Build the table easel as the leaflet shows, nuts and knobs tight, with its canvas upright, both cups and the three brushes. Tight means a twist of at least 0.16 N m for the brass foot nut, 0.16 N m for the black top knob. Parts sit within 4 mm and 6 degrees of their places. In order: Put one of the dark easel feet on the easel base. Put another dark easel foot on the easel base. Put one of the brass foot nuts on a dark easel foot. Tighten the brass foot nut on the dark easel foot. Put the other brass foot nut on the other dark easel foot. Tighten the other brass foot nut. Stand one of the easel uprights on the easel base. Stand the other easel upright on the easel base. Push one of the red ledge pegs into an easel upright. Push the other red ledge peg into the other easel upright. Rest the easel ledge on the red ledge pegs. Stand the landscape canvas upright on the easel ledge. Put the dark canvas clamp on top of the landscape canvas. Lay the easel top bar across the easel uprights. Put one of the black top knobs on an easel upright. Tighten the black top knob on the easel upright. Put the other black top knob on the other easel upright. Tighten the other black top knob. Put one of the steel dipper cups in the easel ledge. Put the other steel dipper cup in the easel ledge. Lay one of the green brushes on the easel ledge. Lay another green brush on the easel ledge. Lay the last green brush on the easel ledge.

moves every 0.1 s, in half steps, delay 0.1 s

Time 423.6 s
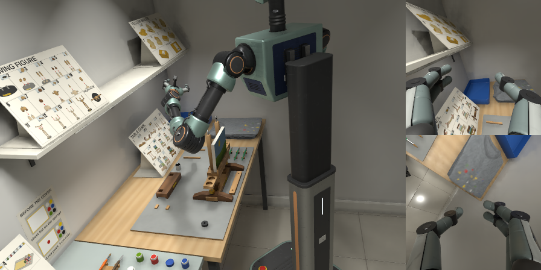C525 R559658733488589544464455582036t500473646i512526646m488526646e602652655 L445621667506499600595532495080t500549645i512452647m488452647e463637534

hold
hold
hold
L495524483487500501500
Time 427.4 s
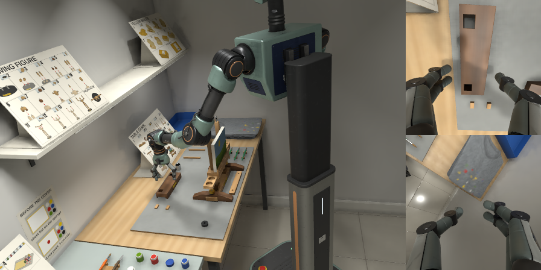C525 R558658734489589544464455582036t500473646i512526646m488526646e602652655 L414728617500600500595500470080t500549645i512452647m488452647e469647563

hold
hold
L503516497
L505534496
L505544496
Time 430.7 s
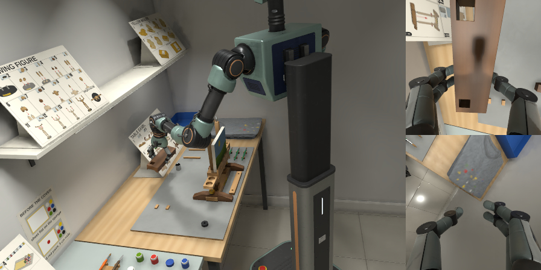C525 R558659734489589543464455582036t500473646i512526646m488526646e602652655 L409701631479596518588527460058t500537645i512462646m488462646e469647556

L488406549517514523500
L488406549517514523500
L488404549517514523500
L489408546516514522500
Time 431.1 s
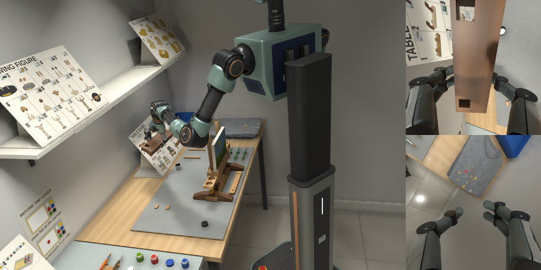C525 R558658734489589544464455582036t500473646i512526646m488526646e602652655 L406681642465588532577546456058t500537645i512462646m488462646e466645556

L490414543515512520500
L492424538514510518500
L496454521509506511500
L501484506
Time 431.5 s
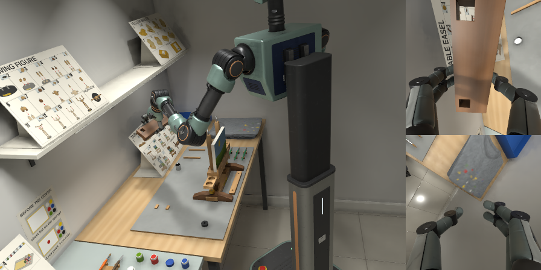C525 R558658734489589543464455582036t500473646i512526646m488526646e602652655 L404667650458580542568559456058t500537645i512462646m488462646e465644558

hold
hold
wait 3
L506496498
hold
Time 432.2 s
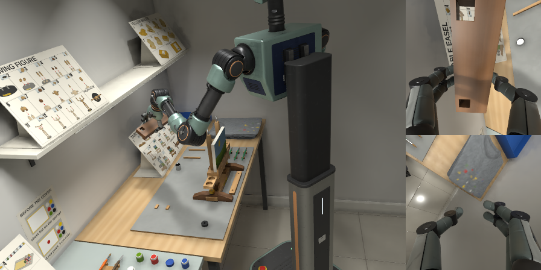C525 R558658734489589544464455582036t500473646i512526646m488526646e602652655 L404667650458580542568559456058t500537645i512462646m488462646e465644559

hold
hold
B499498500
B497492501
L504496498 B495483503
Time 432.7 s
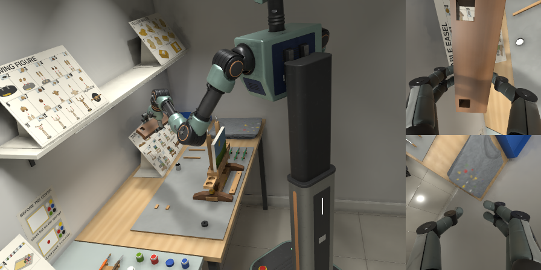C525 R558658734489589544464455582036t500473646i512526646m488526646e602652655 L404667650458580542568559456058t500537645i512462646m488462646e465644558

B492473504
B489464505
B486456506
B484449507
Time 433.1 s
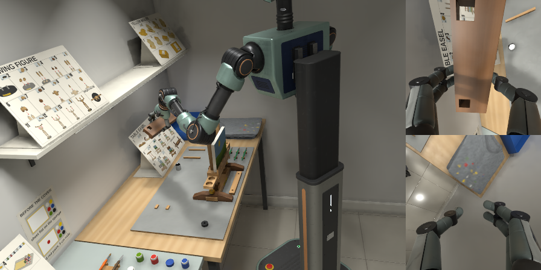C525 R571658738488589543463455581036t500473646i512526646m488526646e617652660 L418667652457580542568559457058t500537645i512462646m488462646e481645561

B482444508
B481440509
B480435509
B480433510
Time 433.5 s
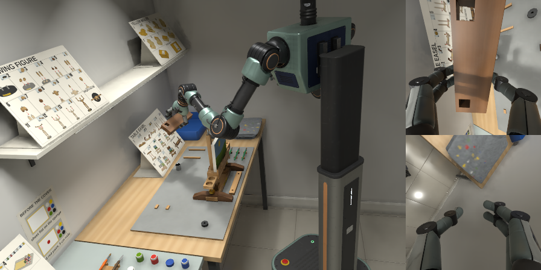C525 R590658744487589543461455581036t500473646i512526646m488526646e633652665 L439667654456580541569559459058t500537645i512462646m488462646e500644564

B480433510
B479432510
B480434509
B480437509
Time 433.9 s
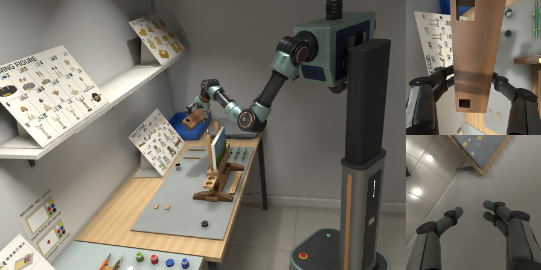C525 R617659754486589543458455579036t500473646i512526646m488526646e666652678 L469667659455580539571559461058t500537645i512462646m488462646e536644572

B482443508
B483447508
B486454507
B488461506
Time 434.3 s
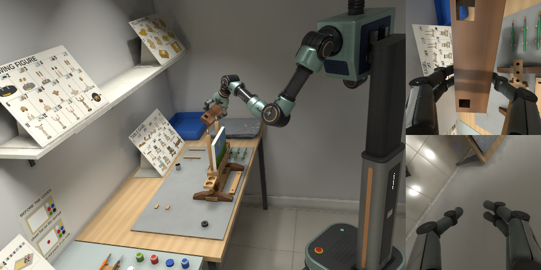C525 R635659760484589542457455578036t500473646i512526646m488526646e682652684 L489666662454580538571559462058t500537645i512462646m488462646e554644576

B491470504
B493478503
B496487502
hold
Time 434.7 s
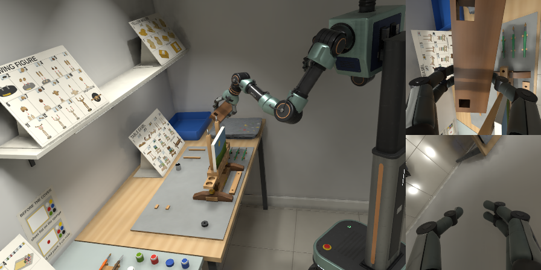C525 R645659765484589542456455578036t500473646i512526646m488526646e696652690 L500666665453580538572559463058t500537645i512462646m488462646e570644580

hold
hold
hold
hold
